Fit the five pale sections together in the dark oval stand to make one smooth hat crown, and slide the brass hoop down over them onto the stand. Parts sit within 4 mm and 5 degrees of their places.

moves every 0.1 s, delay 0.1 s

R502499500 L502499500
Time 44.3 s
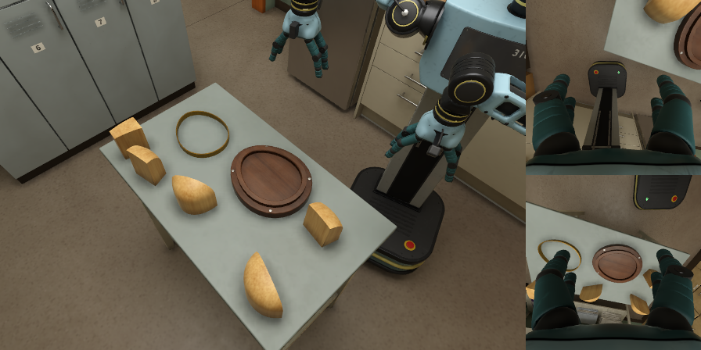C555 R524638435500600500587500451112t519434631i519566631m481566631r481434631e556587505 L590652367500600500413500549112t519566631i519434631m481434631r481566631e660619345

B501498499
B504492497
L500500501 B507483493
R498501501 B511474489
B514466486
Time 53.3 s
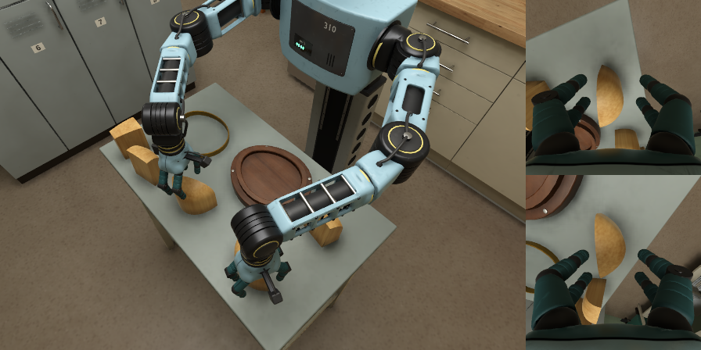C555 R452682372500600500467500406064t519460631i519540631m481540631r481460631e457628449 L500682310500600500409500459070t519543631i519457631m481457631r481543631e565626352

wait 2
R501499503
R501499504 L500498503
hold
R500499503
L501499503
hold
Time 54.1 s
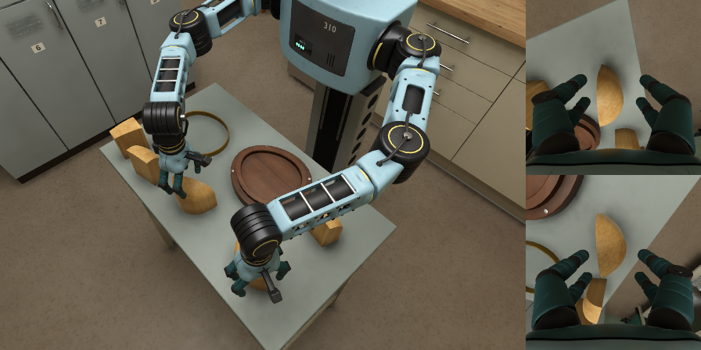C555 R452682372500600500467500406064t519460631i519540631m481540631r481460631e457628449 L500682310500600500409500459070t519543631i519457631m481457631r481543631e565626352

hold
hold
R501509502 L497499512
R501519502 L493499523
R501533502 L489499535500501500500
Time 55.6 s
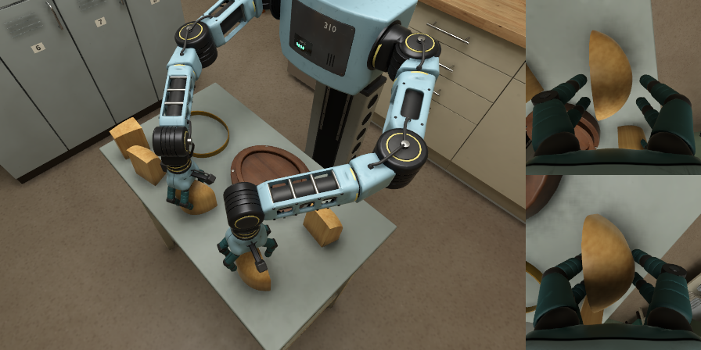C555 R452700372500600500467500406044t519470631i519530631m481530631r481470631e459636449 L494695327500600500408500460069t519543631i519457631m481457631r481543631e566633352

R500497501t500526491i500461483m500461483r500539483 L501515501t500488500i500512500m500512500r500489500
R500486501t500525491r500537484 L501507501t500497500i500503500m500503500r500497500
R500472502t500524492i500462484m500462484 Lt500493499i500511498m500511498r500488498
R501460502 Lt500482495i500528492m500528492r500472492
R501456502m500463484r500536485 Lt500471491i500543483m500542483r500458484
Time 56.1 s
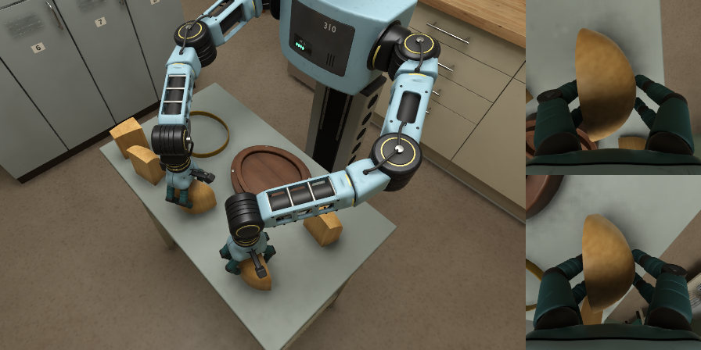C555 R452696372500600500467500406043t519471630i519530631m481530631r481471631e457634449 L494700327500600500408500460051t519534631i519466631m481467631r481533631e566635352

R501466502 Lm500541483
L500497502r500460484
L500485502t500474492i500540484m500540484r500461485
L500472502m500539484
L501459501
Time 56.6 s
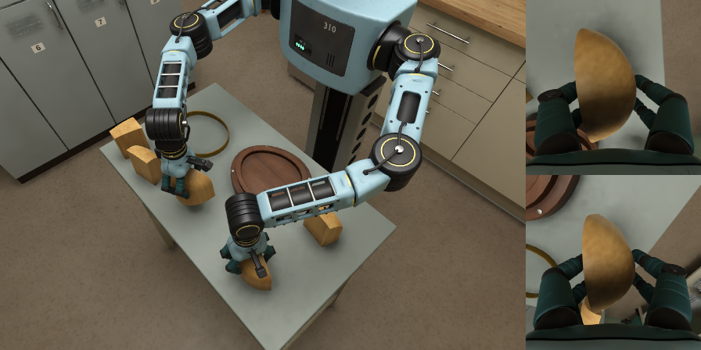C555 R452686372500600500467500406043t519471630i519530631m481530631r481471631e457630449 L494699327500600500408500460049t519532630i519468631m481468631r481532631e566634352

L502455502t499475493i500539485m500538485r500462486
L501465502
hold
hold
hold
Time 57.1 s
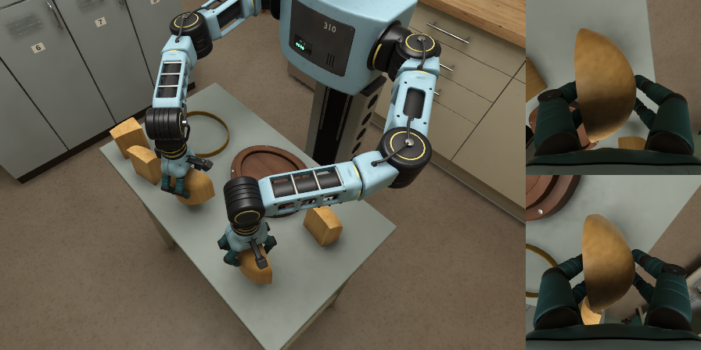C555 R452686372500600500467500406043t519471630i519530631m481530631r481471631e457630449 L494686327500600500408500460049t519532630i519467631m481468631r481532631e567629351

Rt500523493i500463485m500463485r500535486
hold
R502498503500502500500
R508498508500510500500
R515498513500520500500
R525498521500532500500
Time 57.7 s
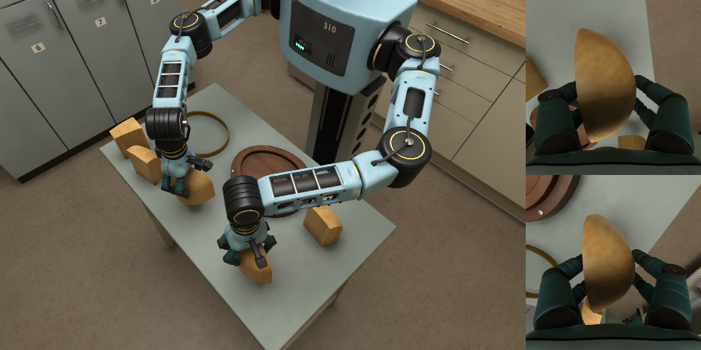C555 R452686373500600500464500407043t519471630i519530631m481530631r481471631e456630450 L494686327500600500408500460049t519532630i519467631m481468631r481532631e567629351

R532498527500542500500
R538498531500549500500
R541498532500553500500
R541498533501554499500
R541497533501555499500
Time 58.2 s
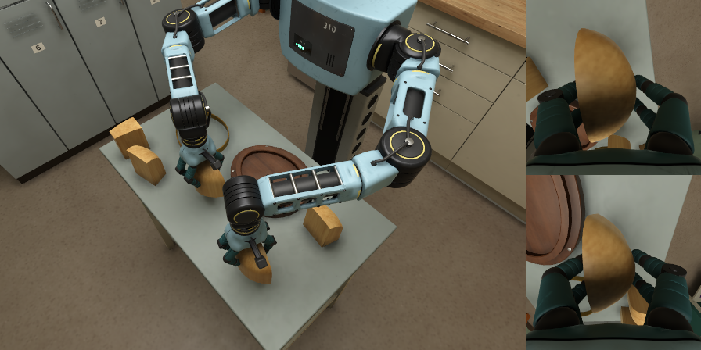C555 R466686383499600500418499443043t519471630i519530631m481530631r481471631e449633459 L494686327500600500408500460049t519532630i519467631m481468631r481532631e567629351

R541498533501554499500
R542498533501554500500
R542498533500554500500e497514509
R542498533500555500500e499514506
R541499533500555499500
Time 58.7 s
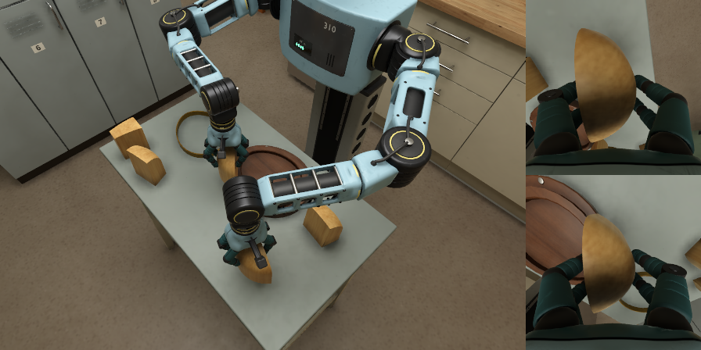C555 R480685394499600500400499505043t519471630i519530631m481530631r481471631e447635462 L494686327500600500408500460049t519532630i519467631m481468631r481532631e567629351

R540501531501553499500
R534504527501544500500
R526506521501534500500
R517506514501521500500
hold
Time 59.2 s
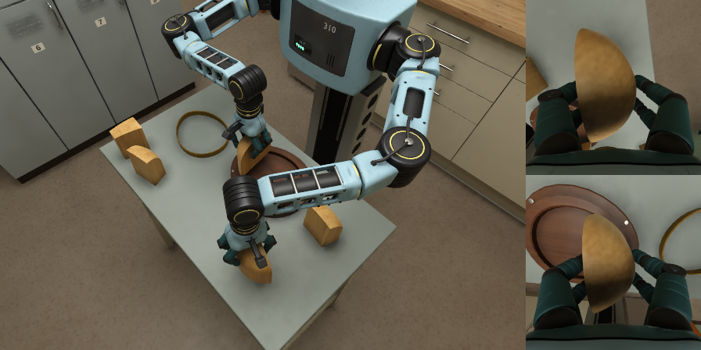C555 R494686405499600501424499565043t519471630i519530631m481530631r481471631e447640464 L494686327500600500408500460049t519532630i519467631m481468631r481532631e567629351

hold
hold
hold
hold
R500502501499500500500
R500506501
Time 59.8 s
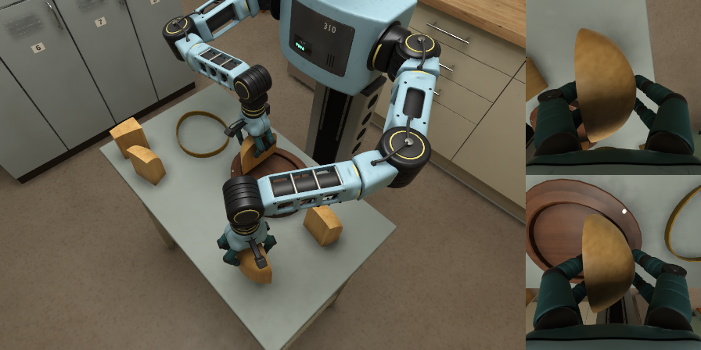C555 R496688406500600502431499572043t519471630i519530631m481530631r481471631e447641464 L494686327500600500408500460049t519532630i519467631m481468631r481532631e567629351

R500509502499501500500
R500510502
R499509503
R499507503
R499505503
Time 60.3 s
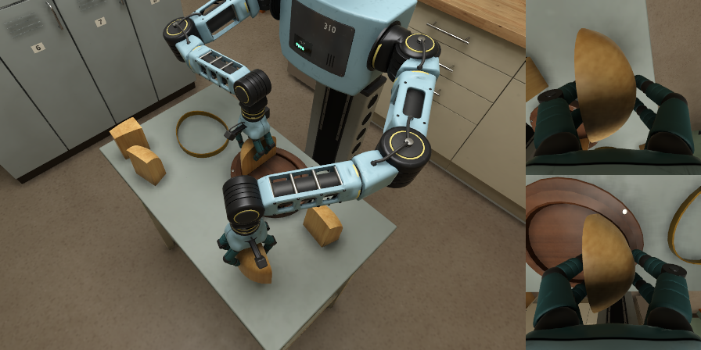C555 R495692407500600501431499573043t519471630i519530631m481530631r481471631e447643465 L494686327500600500408500460049t519532630i519467631m481468631r481532631e567629351

hold
R500501502
hold
hold
hold
Rt500518495i500471490m500472490r500527491 L506497512500490500500
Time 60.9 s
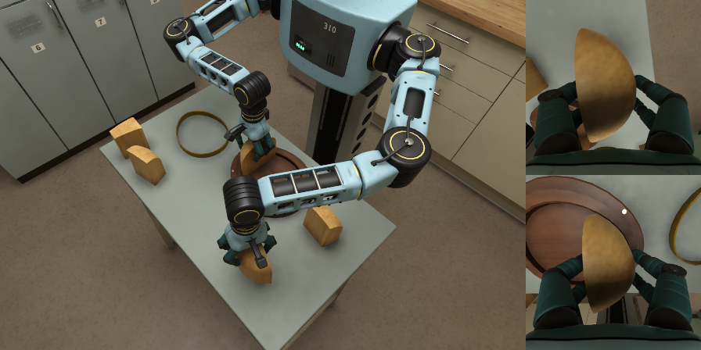C555 R495693407500600501431499572043t519471630i519530631m481530631r481471631e447643465 L494686327500600500408500460049t519532630i519467631m481468631r481532631e567629351

Rt500506499i500490498m500490498r500510498 L511497524500478500500
R500498502t500499500i500501500m500501500r500499500 L518497539500463500500e525498493
R500496502t500497500i500503500m500503500r500497500 L523497549500452500500
R500485502t500496500i500505500m500505500r500496500 L526497556501446500500
R500472502t500499500i500501500m500501500r500499500 L528497559501442500500
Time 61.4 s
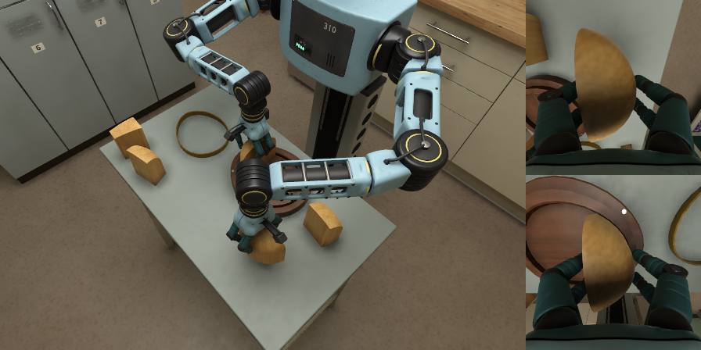C555 R495691407500600501431499573050t519467630i519533631m481533631r481467631e447643465 L500686340499600499436499423049t519532630i519468631m481468631r481532631e577629349

R498456501500501500500t500493500i500507500m500507500r500493500e496475495 L529498560502441500500
R492448501500504500500t500491500i500508500m500508500r500491500e493467498 L529498560502441500500
R473457500500514500500i500508500m500508500e489469508 L529498560502441500500
R451472499500524500500t500496501 L528498560502441499500
R433488498500533500500 L528498560502441499500
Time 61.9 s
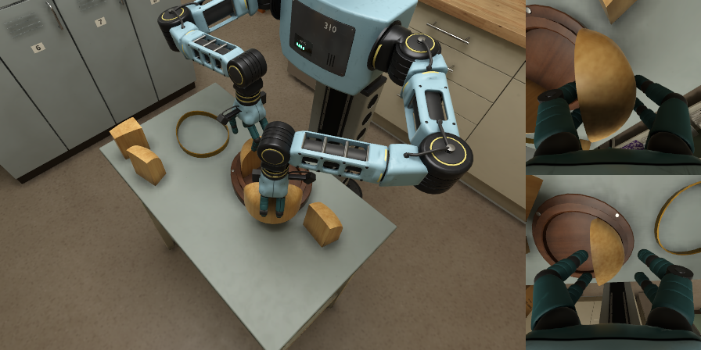C555 R491677407500600500437500577067t519458630i519541631m481541631r481459631e445635465 L509686361499600499501499400049t519532630i519467631m481468631r481532631e585630348

R424497498500537500500 L527500558502443499500
R421502498500539500500 L523503549501452500500
R421504498500539501500 L518506538501463500500
R421504497500539501500 L512506523501477500500
R420505497500539501500
